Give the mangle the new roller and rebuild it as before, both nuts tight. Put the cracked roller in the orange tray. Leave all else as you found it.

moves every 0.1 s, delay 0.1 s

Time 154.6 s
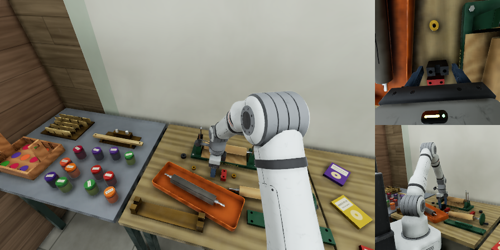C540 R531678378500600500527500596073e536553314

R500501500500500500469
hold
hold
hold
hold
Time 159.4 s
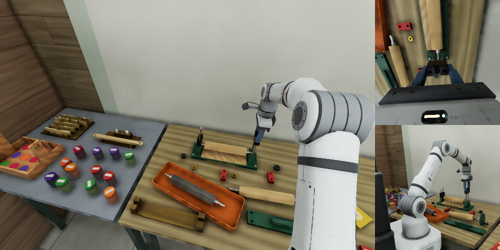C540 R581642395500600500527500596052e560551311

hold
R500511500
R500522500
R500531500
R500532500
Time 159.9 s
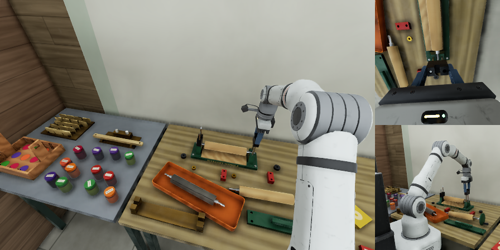C540 R581646395500600500527500596052e560553312

R500531500
R500527500
R500520500
R500512500
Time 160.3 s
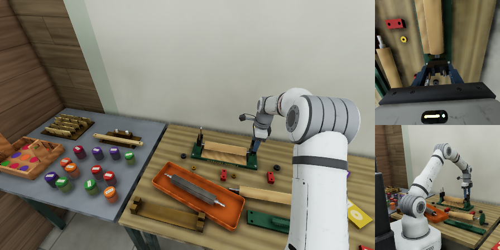C540 R581658395500600500527500596052e561557316

R500506500
hold
hold
R500501500
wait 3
R500501500500500500513
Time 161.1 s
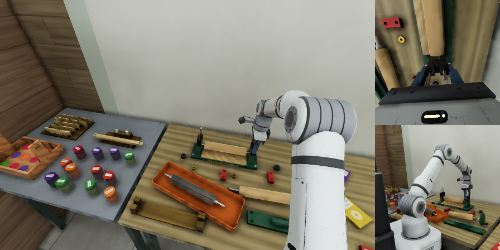C540 R581660395500600500527500596052e561558317

hold
hold
R500501500
R500497500
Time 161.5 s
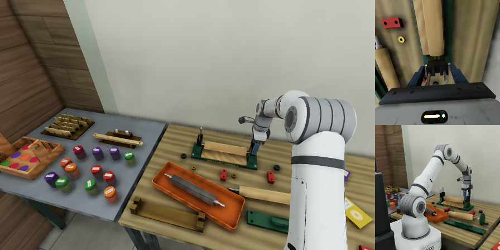C540 R581660395500600500527500596065e561558317

R500489500
R499477499
R499466498
R498458494500500499500
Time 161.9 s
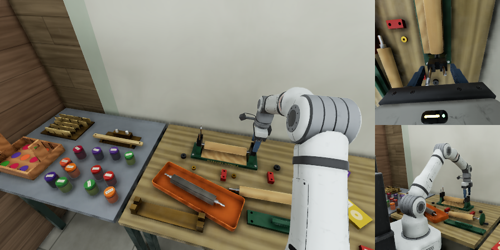C540 R581654395500600500527500596065e561556315

R496454486
R493459475500500499500
R489473463499500499500
R486489455499500498500
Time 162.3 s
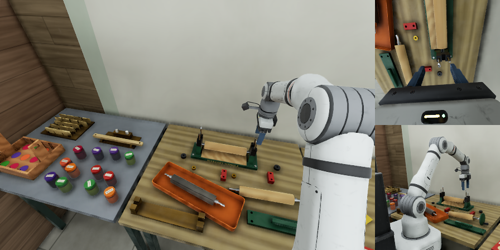C540 R579637388501600500527499596065e558546306

R485504451499500498500
R485515450499500498500
R486524452
R486529456499500498500
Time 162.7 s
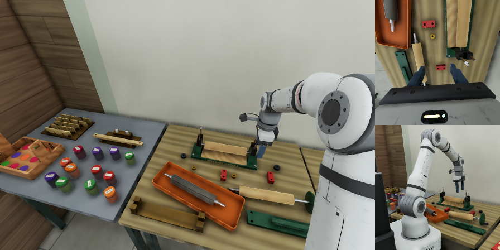C540 R572639368504600499527500596065e554536292

R487533459
R489537463499500499500
R491543470499499499500
R493545478
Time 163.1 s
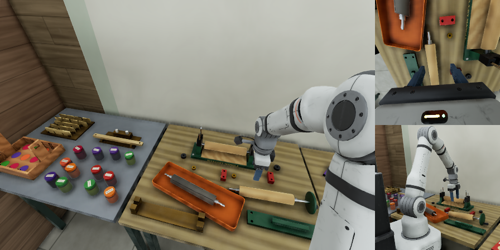C540 R567653352506600498526500596065e551532286

R496541487500500499500
R499532494
R500521498
R500512500
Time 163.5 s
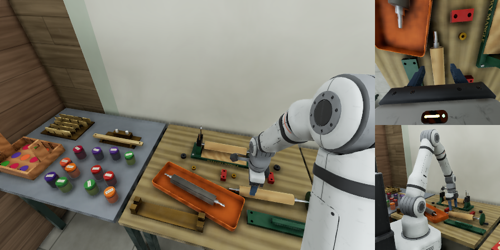C540 R565668347507600498526500597065e551536292

hold
hold
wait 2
R500501500
hold
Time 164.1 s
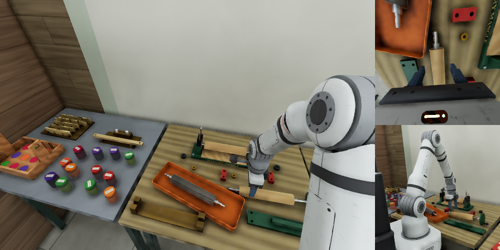C540 R565669347507600498526500597065e552537294

hold
R510502497
R522504495
R536508491
R544511490
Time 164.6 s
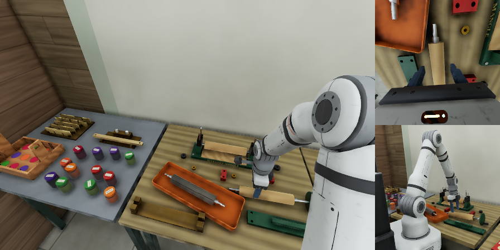C540 R571670346507600498526500597065e554537294

R541517490
R532522492
R518521495
R507515498
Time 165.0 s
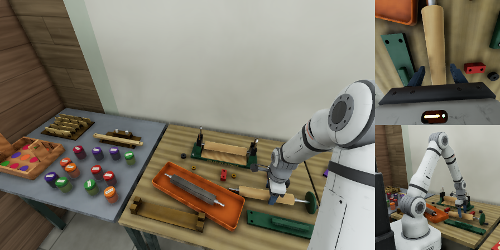C540 R586677342507600498526500597065e563540296

R501508500
hold
hold
hold
R499500500500500500467
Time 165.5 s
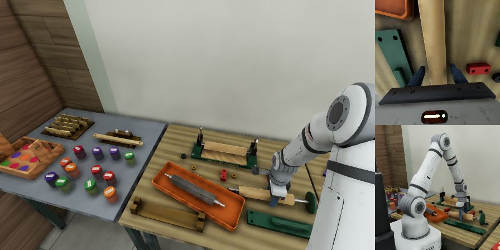C540 R587680342507600498526500597065e565543299

hold
R500501500
hold
hold
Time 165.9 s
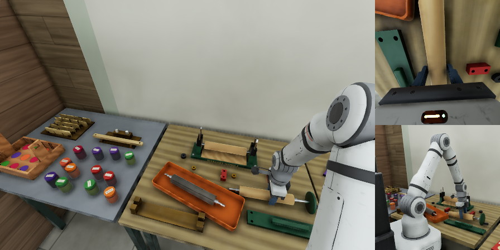C540 R587680342507600498526500597045e565542299

hold
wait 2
R499495501
R498485503
R494472511
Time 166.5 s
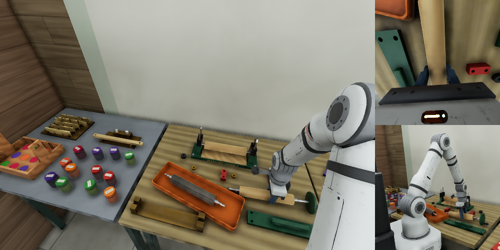C540 R587680341507600498526500597041e565542298

R487463523
R481458534501501501500
R478460539
R477464541501500502500
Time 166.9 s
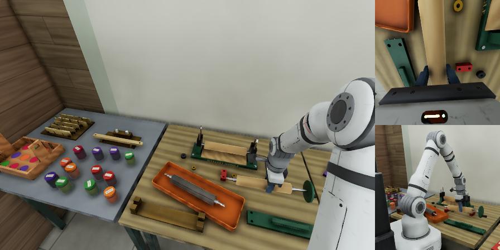C540 R582667350507600498527500596041e560538294

R476467542
R476467543501500502500
R476467542501500502500
R476467542501500502500
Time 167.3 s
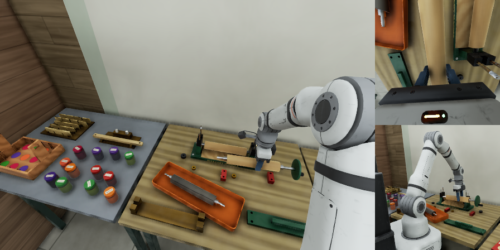C540 R573653367504600499527500596041e555539296

R476467542501500502500
R476468543
R476469543501500502500
R476477542
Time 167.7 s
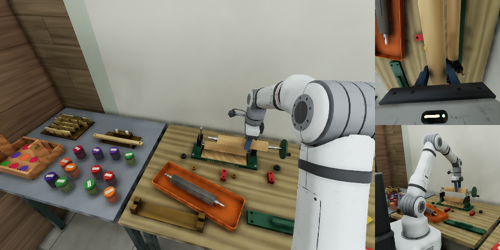C540 R564640385502600499527500596041e551543302

R478487538
R483500528
R491511516501500501500
R497513505
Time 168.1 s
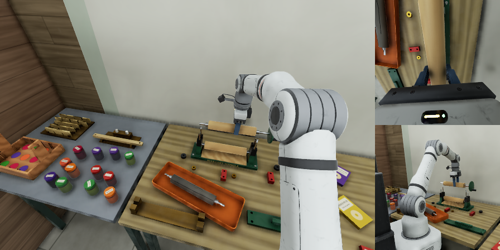C540 R555635401501600500527500596041e548551312

R500507500
hold
R500497499
hold
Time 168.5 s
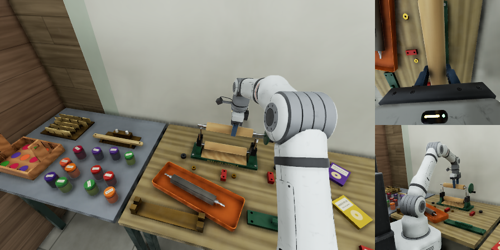C540 R554639402500600500527500596041e548553314

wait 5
R500497498
hold
hold
hold
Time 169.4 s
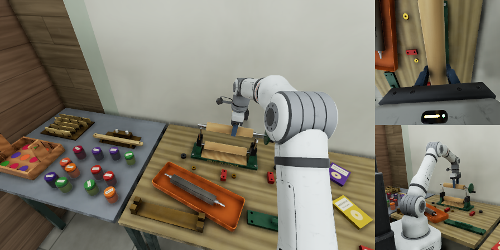C540 R555639402500600500527500596041e548553314

R499504500
R499513500500499500500
R499523500
R500528500
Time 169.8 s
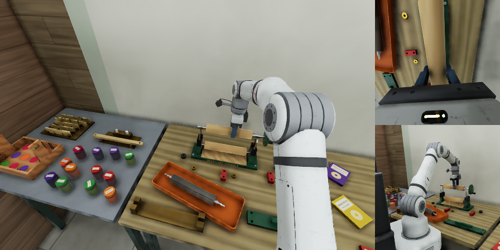C540 R554643402500600500526500596041e548554315

R500531499
R500530499
R500523499
R500516499
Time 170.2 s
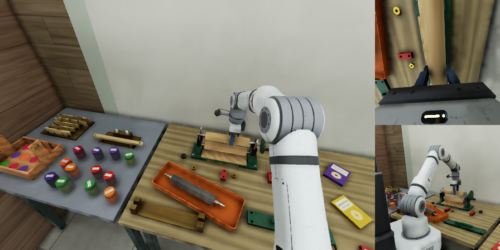C540 R554657402500600500526500597041e548558318

R500510499
R500508499
hold
R500501499
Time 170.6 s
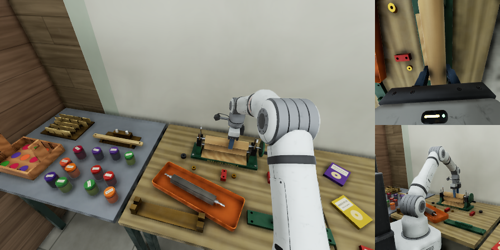C540 R554661403500600500526500597041e548560320

hold
hold
R500498500
hold
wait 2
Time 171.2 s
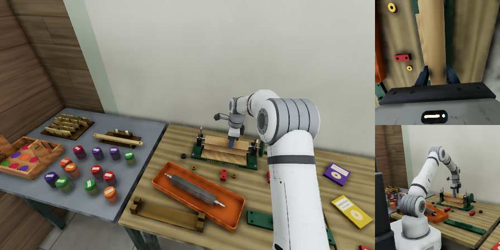C540 R554661403500600500526500597041e548560320

hold
hold
R500498499
hold
R500500499500500500531
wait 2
R500502500
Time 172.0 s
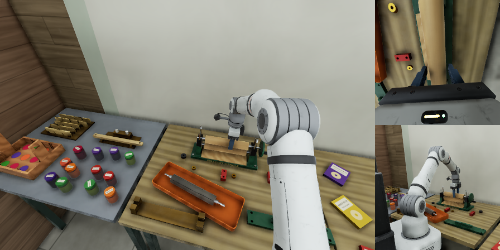C540 R554661403500600500526500597057e548560320

hold
hold
R500499499
R500491499
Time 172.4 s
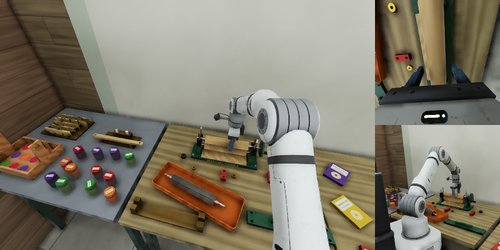C540 R554661403500600500526500596072e548560320

R500481499
R501470499
R503463497
R512457491
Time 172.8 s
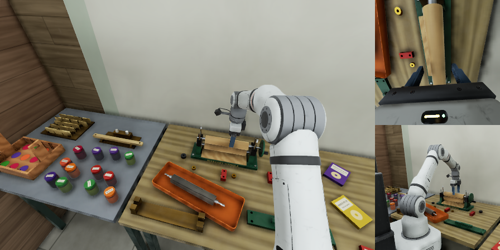C540 R555651402500600500526500596072e548557318

R521458483
R531467475
R538479470
R543489467
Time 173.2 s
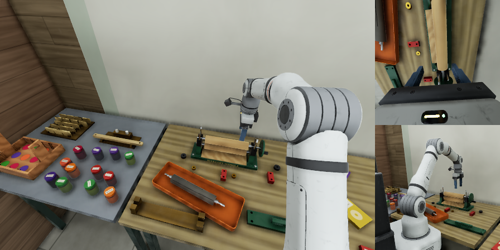C540 R564636394500600500526500597072e551548309

R544497466
R543505467
R542513467
R539524470
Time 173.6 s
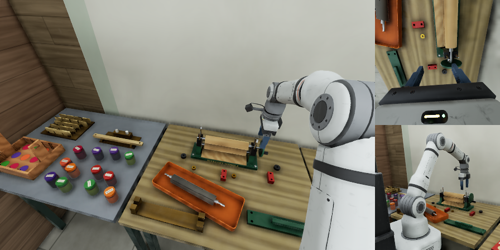C540 R582635380500600500526500597072e558541299

R535533473
R527542479
R521548484
R514553489500501500500
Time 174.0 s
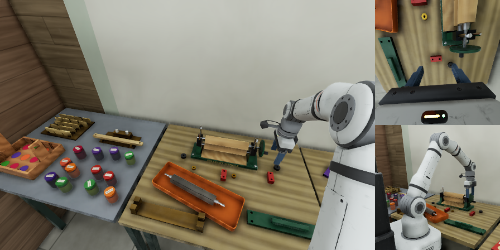C540 R594649370500600500526500596072e564541297

R510553492
R505547495
R502537498
R500524499
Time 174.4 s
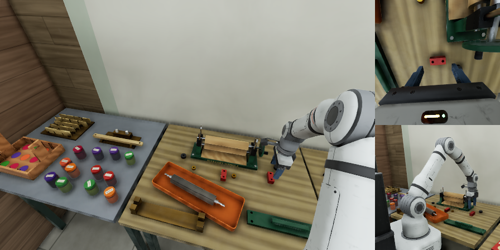C540 R598669367499600500527500596072e570548304

R500514500
hold
R500502500
hold
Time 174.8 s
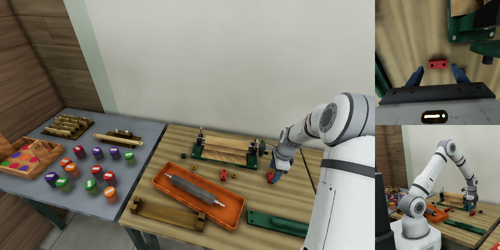C540 R598675367500600500527500596072e571551307

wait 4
R500501501
hold
hold
hold
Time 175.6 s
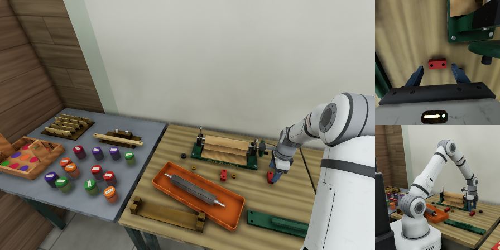C540 R598674367500600500527500596072e571551307

R500512500
R500522501
R500523501
R500516501
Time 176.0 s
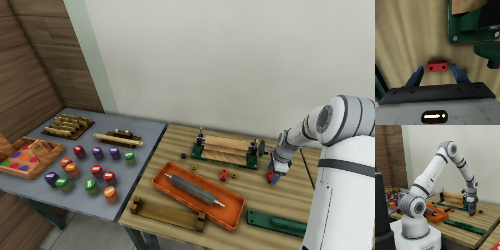C540 R598680367500600500527500596072e572553309

R499508499
R500504500
R500501500
hold
R500501500500500500469
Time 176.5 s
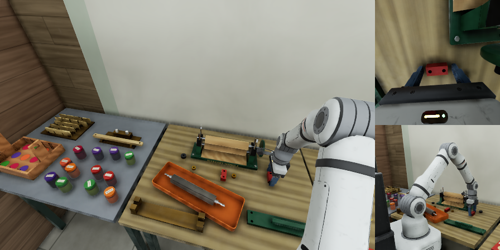C540 R598683367500600500527500596072e573556311

R500501500
hold
hold
hold
hold
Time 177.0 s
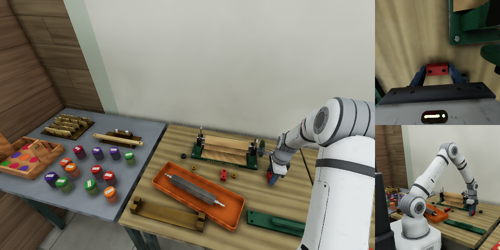C540 R598683367500600500527500596053e573556311

hold
hold
R500499500
R500489500
R500475500
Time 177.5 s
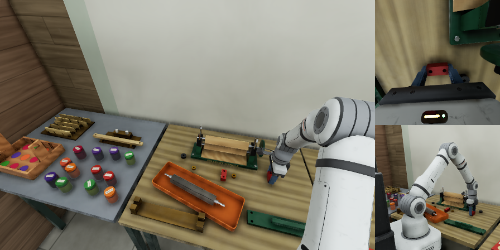C540 R598682367500600500527500596051e573556311

R498460502
R496450505
R493445510
R491444515
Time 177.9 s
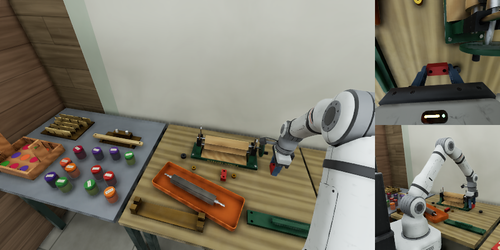C540 R597665369500600500527500596051e570548304

R486448521
R483452527
R479459533
R476465537
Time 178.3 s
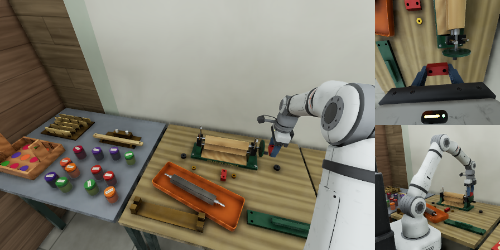C540 R592643378500600500527500596051e564543300

R475476538
R477486535
R485502524500500500500
R493513512
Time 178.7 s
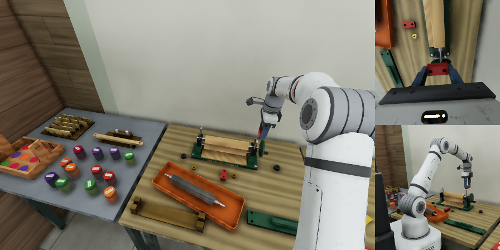C540 R582634393500600500527500596051e560548307

R498513504
hold
hold
hold
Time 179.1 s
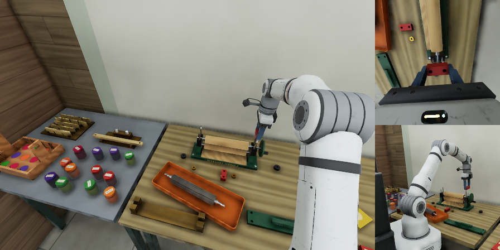C540 R581637395500600500527500596051e560550310

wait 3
R500501499
R500502499
R500504499
R500506500
R500507500
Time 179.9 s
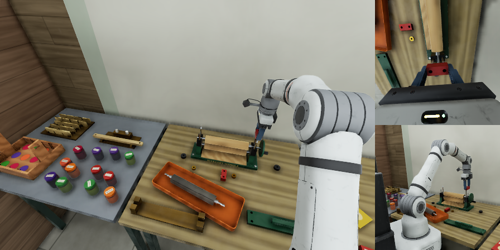C540 R581638395500600500527500596051e560550310

R500507500
R500507499
R500507499
R500507500
